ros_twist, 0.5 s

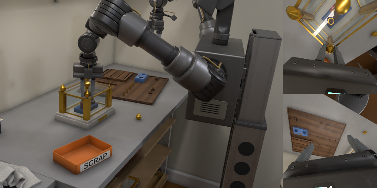R 366 -286 1083, 0 0 -100, -46 89 0, 110. L 523 179 944, 1 0 -100, -92 -40 0, 25. Base. Camera 47 1338 1423, 20 -91 -35, -97 -25 8

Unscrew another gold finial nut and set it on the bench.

right_twist: {linear: {x: 0.000, y: 0.000, z: 0.000}, angular: {x: 0.00, y: 0.00, z: 0.00}}
right_gripper: {position: 0.110}
left_twist: {linear: {x: 0.000, y: 0.000, z: 0.000}, angular: {x: 0.00, y: 0.00, z: 2.07}}
left_gripper: {position: 0.019}
cmd_vel: {linear: {x: 0.000, y: 0.000}, angular: {z: 0.000}}
